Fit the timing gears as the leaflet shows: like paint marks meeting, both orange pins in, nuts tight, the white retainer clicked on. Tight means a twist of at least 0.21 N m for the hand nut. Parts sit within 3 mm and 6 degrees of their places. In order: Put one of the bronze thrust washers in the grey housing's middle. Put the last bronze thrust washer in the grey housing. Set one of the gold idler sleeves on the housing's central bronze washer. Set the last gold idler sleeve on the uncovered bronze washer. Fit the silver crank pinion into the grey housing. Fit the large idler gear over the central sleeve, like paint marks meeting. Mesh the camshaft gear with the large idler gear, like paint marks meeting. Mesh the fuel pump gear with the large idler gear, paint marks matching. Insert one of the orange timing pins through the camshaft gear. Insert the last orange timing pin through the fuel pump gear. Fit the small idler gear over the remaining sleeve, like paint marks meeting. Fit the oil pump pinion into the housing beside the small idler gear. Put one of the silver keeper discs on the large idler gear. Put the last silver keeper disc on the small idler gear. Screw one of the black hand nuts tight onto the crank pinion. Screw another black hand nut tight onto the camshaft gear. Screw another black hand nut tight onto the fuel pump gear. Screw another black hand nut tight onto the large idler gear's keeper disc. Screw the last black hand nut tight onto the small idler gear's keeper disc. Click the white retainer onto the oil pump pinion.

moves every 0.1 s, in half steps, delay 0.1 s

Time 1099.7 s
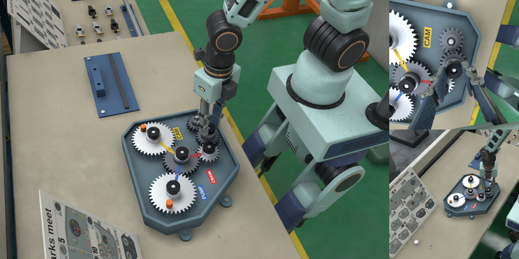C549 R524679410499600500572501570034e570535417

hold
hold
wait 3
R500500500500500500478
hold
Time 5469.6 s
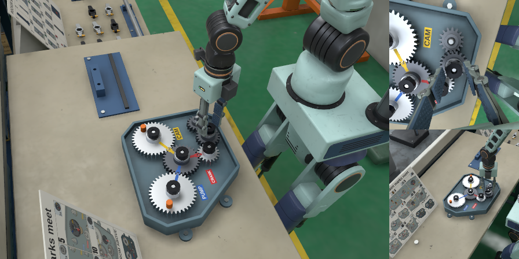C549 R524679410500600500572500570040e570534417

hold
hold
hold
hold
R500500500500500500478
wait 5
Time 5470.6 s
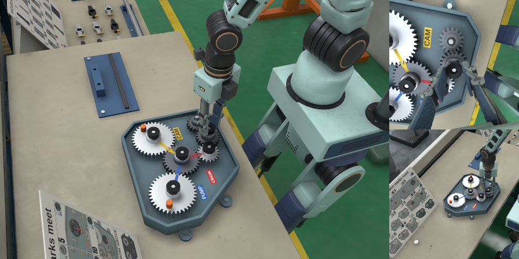C549 R524679410500600500572500570032e570534417

hold
hold
hold
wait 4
R500500500500500500514
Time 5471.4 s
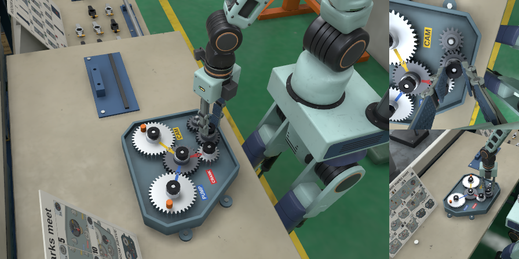C549 R524679410500600500572500570031e570534417

R500500500500500500509
hold
hold
hold
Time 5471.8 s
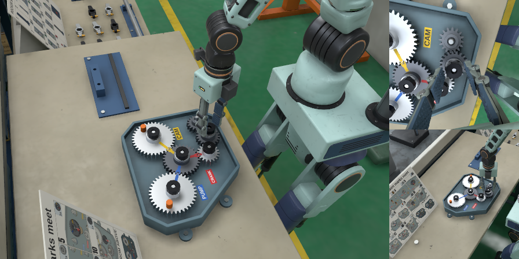C549 R524679410500600500572500570040e570534417

hold
hold
hold
R500500500500500500478
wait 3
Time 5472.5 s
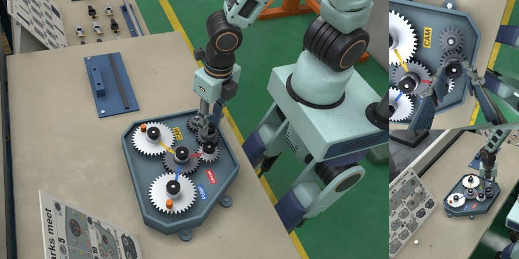C549 R524679410500600500572500570032e570534417

hold
hold
hold
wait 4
R500500500500500500514
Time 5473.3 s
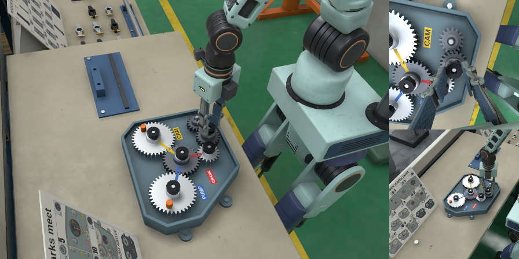C549 R524679410500600500572500570031e570534417

R500500500500500500509
hold
hold
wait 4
R500500500500500500478
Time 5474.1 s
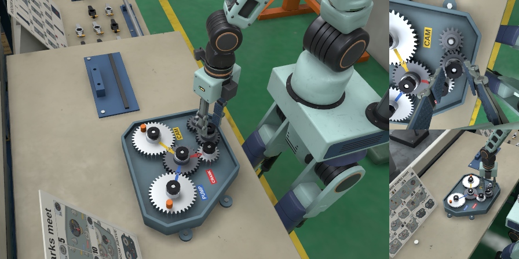C549 R524679410500600500572500570041e570534417

hold
hold
hold
hold
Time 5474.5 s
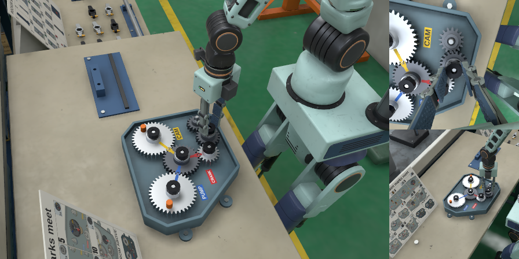C549 R524679410500600500572500570032e570534417

hold
hold
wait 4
R500500500500500500514
R500500500500500500509
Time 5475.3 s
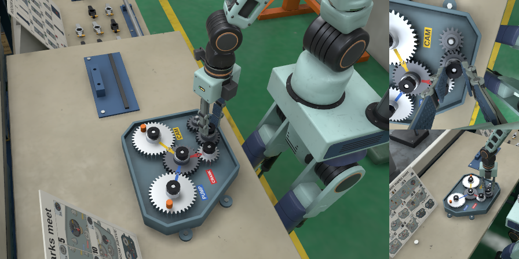C549 R524679410500600500572500570031e570534417

hold
hold
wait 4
R500500500500500500478
hold
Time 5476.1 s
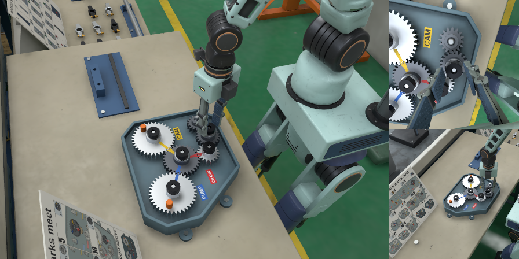C549 R524679410500600500572500570041e570534417

hold
hold
hold
hold
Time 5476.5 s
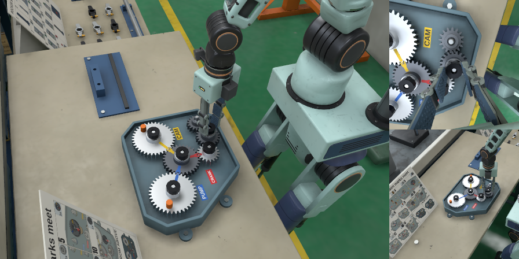C549 R524679410500600500572500570032e570534417

hold
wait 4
R500500500500500500514
R500500500500500500509
hold
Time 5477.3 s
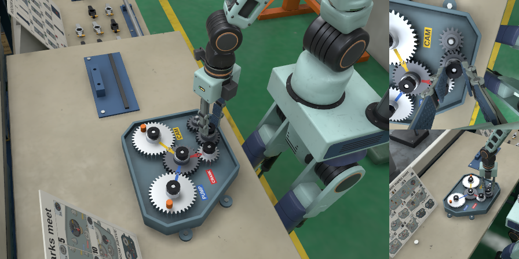C549 R524679410500600500572500570033e570534417

hold
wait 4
R500500500500500500478
hold
hold
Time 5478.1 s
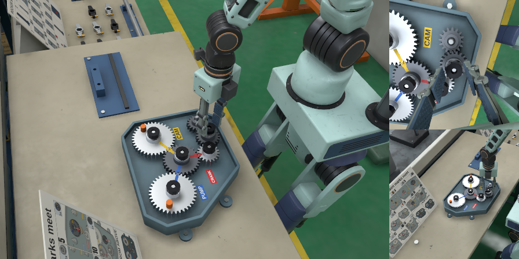C549 R524679410500600500572500570039e570534417

hold
hold
hold
hold
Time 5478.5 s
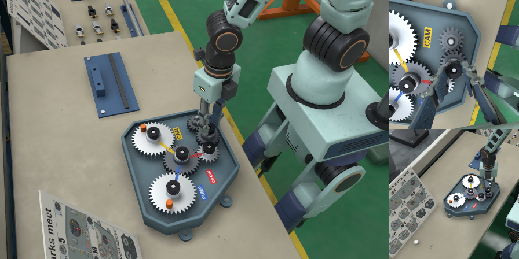C549 R524679410500600500572500570031e570534417

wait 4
R500500500500500500515
R500500500500500500509
hold
hold
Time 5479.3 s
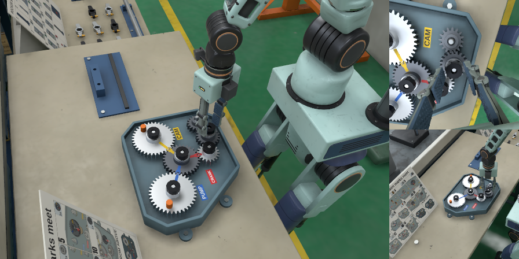C549 R524679410500600500572500570040e570534417

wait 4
R500500500500500500478
hold
hold
hold
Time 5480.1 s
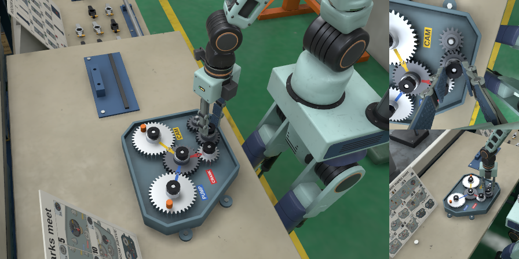C549 R524679410500600500572500570032e570534417

hold
hold
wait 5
R500500500500500500515
R500500500500500500509
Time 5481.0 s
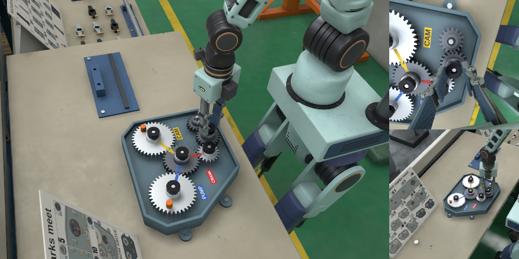C549 R524679410500600500572500570031e570534417

hold
hold
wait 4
R500500500500500500478
hold
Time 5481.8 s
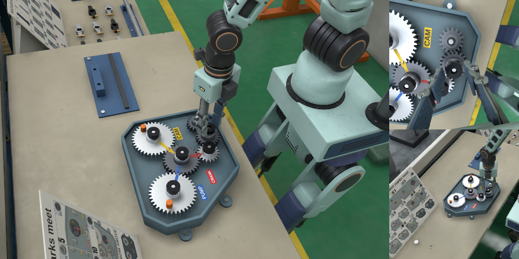C549 R524679410500600500572500570041e570534417

hold
hold
hold
hold
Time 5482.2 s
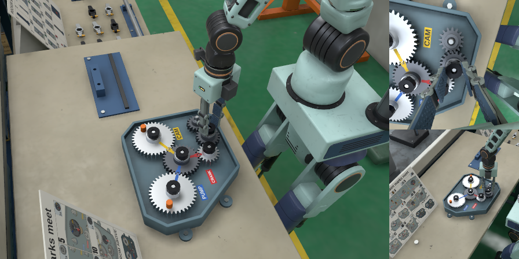C549 R524679410500600500572500570032e570534417

hold
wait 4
R500500500500500500515
R500500500500500500509
hold
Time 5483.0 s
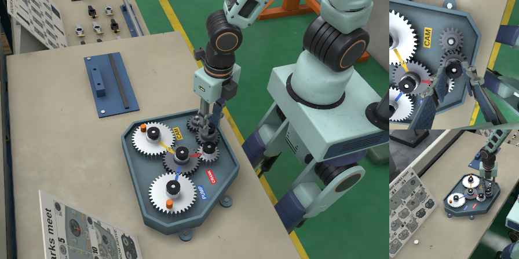C549 R524679410500600500572500570034e570534417

hold
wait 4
R500500500500500500478
hold
hold
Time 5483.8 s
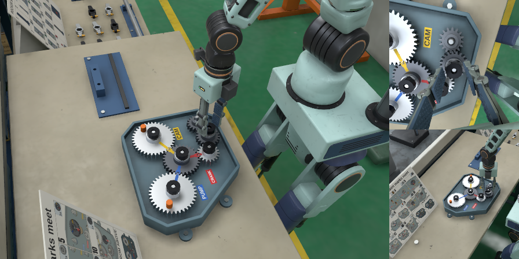C549 R524679410500600500572500570040e570534417

hold
hold
hold
hold
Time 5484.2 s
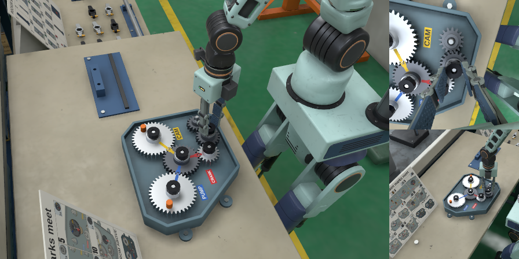C549 R524679410500600500572500570031e570534417

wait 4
R500500500500500500515
R500500500500500500509
hold
hold
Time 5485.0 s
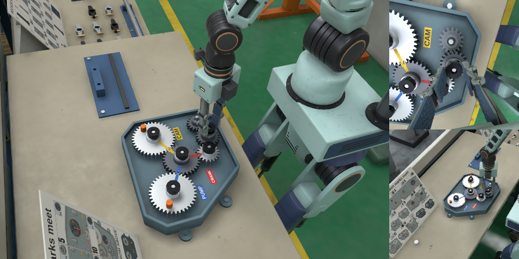C549 R524679410500600500572500570038e570534417

hold
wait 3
R500500500500500500478
hold
hold
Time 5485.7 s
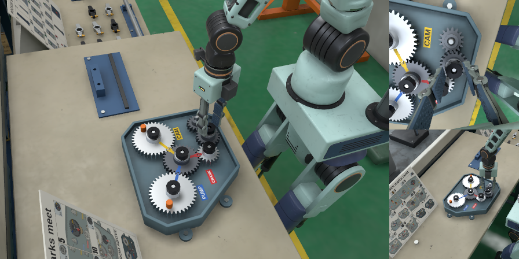C549 R524679410500600500572500570035e570534417

hold
hold
hold
hold
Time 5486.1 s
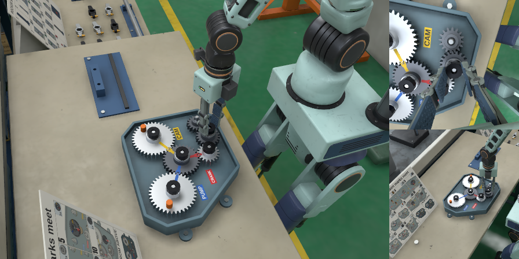C549 R524679410500600500572500570031e570534417

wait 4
R500500500500500500514
R500500500500500500509
hold
hold
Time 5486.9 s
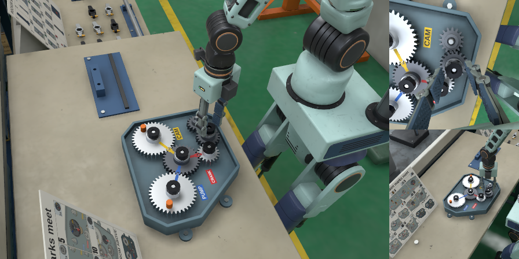C549 R524679410500600500572500570042e570534417

hold
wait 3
R500500500500500500478
hold
hold
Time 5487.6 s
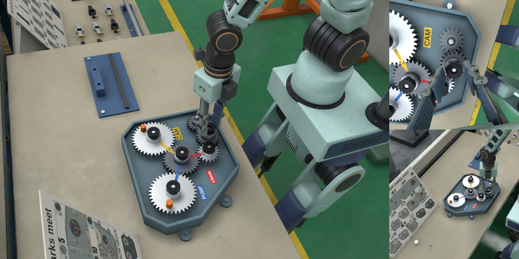C549 R524679410500600500572500570035e570534417

hold
hold
hold
hold
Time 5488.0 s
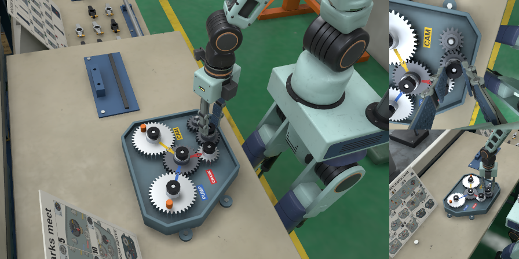C549 R524679410500600500572500570031e570534417

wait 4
R500500500500500500515
R500500500500500500509
hold
hold
